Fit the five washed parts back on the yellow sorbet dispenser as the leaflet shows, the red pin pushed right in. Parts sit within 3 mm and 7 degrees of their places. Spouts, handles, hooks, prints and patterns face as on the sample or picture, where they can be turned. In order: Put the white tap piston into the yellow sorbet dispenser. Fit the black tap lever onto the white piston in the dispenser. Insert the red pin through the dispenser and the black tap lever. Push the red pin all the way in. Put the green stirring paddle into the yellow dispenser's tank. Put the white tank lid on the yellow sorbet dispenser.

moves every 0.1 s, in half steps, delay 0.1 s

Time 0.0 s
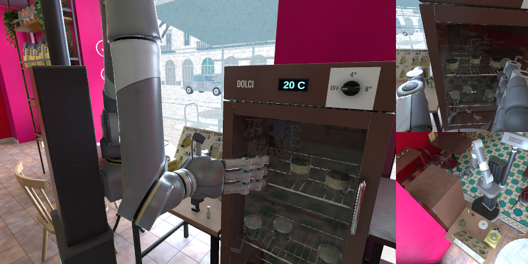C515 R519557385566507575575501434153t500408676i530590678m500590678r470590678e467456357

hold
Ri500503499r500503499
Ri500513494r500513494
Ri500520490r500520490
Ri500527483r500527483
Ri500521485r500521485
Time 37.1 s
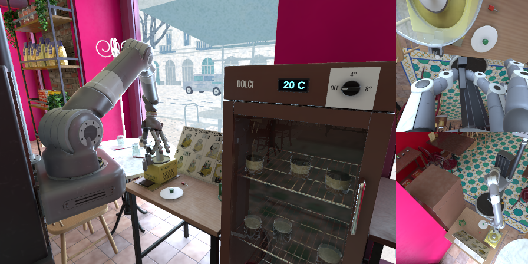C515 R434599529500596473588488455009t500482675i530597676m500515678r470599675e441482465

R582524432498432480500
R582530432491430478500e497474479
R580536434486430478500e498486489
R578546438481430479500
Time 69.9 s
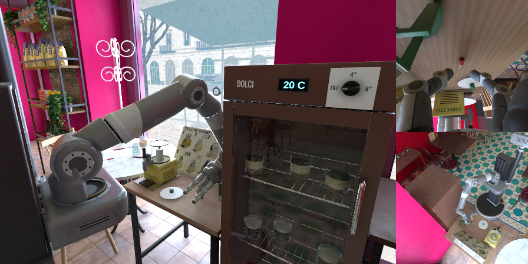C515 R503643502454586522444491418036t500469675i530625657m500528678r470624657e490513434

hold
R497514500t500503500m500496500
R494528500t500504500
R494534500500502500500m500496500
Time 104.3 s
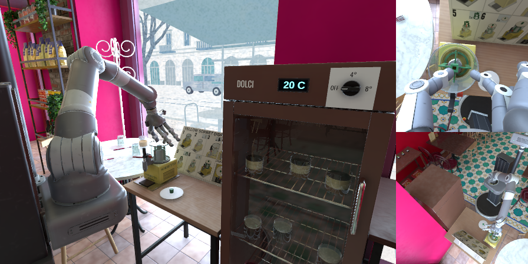C515 R442592557515596524583501444035t500470676i530618662m500528678r470618662e395489459

R551484428520476514500i500505496r500505496
R541506431519476512500
R535522437518478508500e568464450
R526528442515482505500e554476462
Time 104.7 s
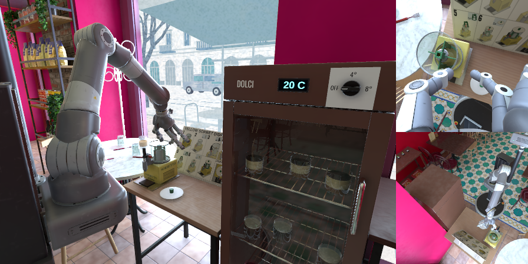C515 R452590542500592540591516461036t500470676i530625657m500528678r470624657e412473443

R520534447514484504500e553486472
R521536452514484504500e557490476
R518540454513486499500
R514540458510486493500
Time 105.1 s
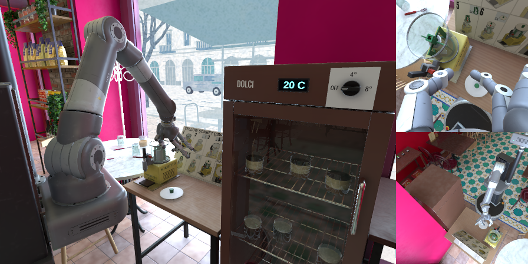C515 R457598531493587549594522475036t500470676i530625657m500528678r470624657e424469436

R508540461509486492500
R509540462509488492500
R509544462506490489500
R505550463502492487500
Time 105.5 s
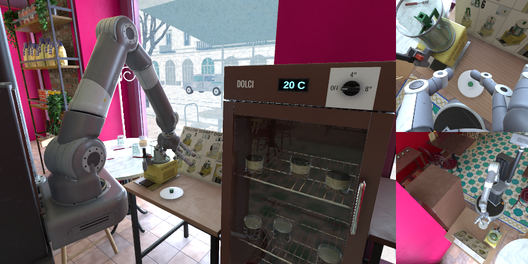C515 R459606523494584554597517485036t500470676i530625657m500529678r470625657e435469433

R502554466499494487500e493516528
R502558466498496486500e465520548
R499568469497498484500e454530563
R499582469492502483500e448544576
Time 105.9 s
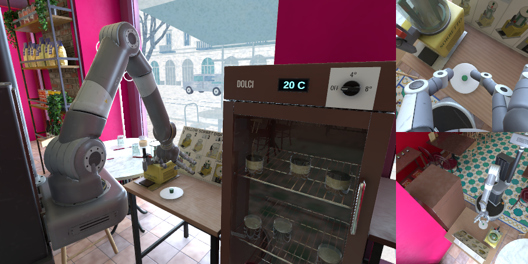C515 R459619515500584554599507489036t500470676i530625657m500529678r470625657e434472438

R501586477494504484500e439556584
R501580489495504488500e443564580
R502564496496502493500e461556562
R501542501499502496500e481538539
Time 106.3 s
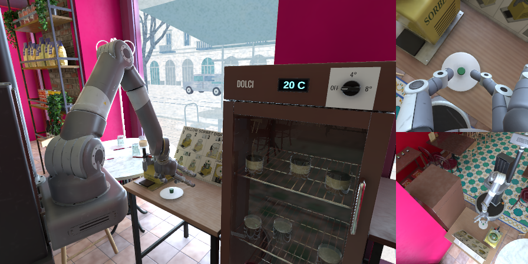C515 R460637511509586550599497487036t500470676i530625657m500529678r470625657e423484455

R500522503e490520519
hold
hold
hold
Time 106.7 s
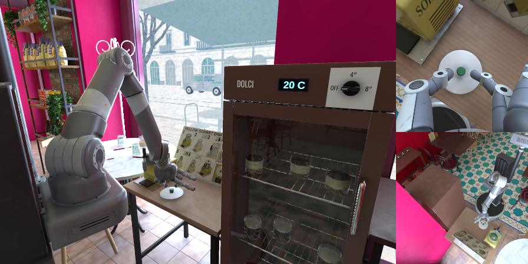C515 R460641511510586549599496486036t500470676i530625657m500529678r470625657e421489461

R500502500
R501512501
R503524506
R501530507
R501528504
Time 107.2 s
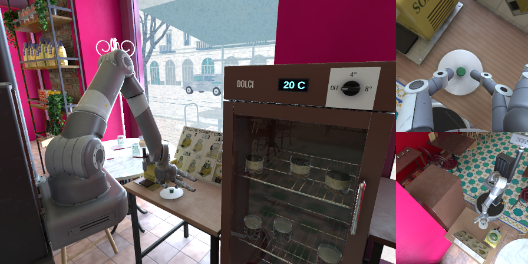C515 R460644512510586549599496486036t500470676i530625657m500529678r470625657e421492463

R501520504
R501512504
R500506500
hold
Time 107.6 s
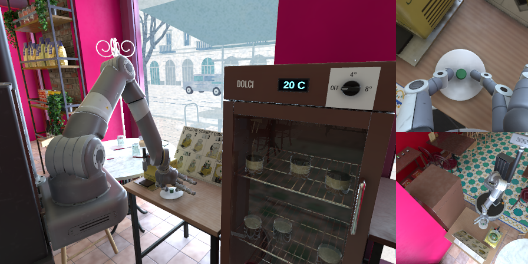C515 R460649513510586549599496486036t500470676i530625657m500529678r470625657e420496466

hold
R500502500
Rt500503500m500495500
Rt500504500
R501500499m500495500
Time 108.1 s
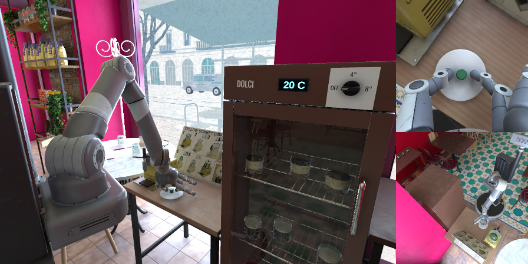C515 R460649513510586550599496486032t500471675i530625657m500526678r470625657e420497467

Rt500504501m500495500
R500502500t500504501m500495500
R500502500t500505500m500498500
Rt500506500m500500499
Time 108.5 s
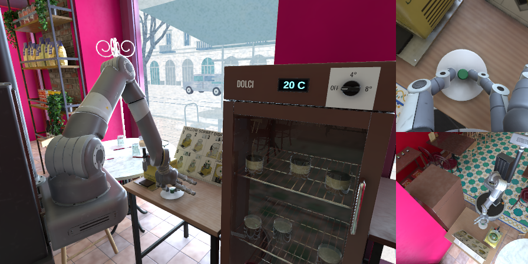C515 R460649513510586550599496486024t500475676i530625657m500523679r470625657e420496466

Rt500506499
R500500500t500505500
R500490500t500501500m500498500
R500474503t500507497i500498502m500484495r500497503
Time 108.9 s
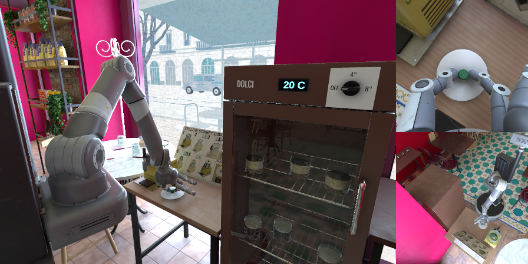C515 R460649513510586549599496486021t500480676i530625657m500524678r470625657e421496466

R498446507501498501500t500514494i500494505m500474490r500493506
R497420511503498506500t500510496i500491508m500483494r500493506
R496398514502498511500t500511495i500492507m500481492r500492506e552414411
R493388517504496513500t500514494i500492506m500478491r500492506e567414395
